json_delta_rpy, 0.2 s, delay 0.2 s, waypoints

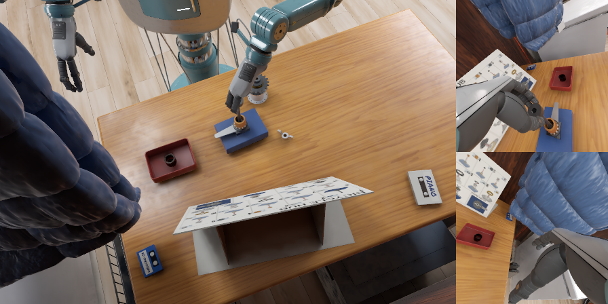R 501 -118 297, 0 0 -100, 100 0 0, 96, tips 15 -12 123, 21 106 124, 4 106 125. L 490 269 180, -6 -19 -98, -96 28 0, 26, tips 15 -25 125, 23 -65 125, 6 -66 126. Base. Camera 1052 413 988, -44 -16 -88, -14 98 -11

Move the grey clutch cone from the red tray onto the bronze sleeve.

{"right": {"position": {"x": -0.1, "y": 0.2, "z": 0.2}}, "left": {"position": {"x": -0.2, "y": 0.1, "z": -18.8}, "grip": 0.11, "thumb": {"thumb_x": 1.1, "thumb_y": -14.7, "thumb_z": -3.9}, "index": {"index_x": -0.7, "index_y": 5.9, "index_z": -0.6}, "middle": {"middle_x": -0.2, "middle_y": 7.9, "middle_z": -2.8}}, "base": {"forward": 0.1, "left": 0.3, "turn_left": 0.0}}
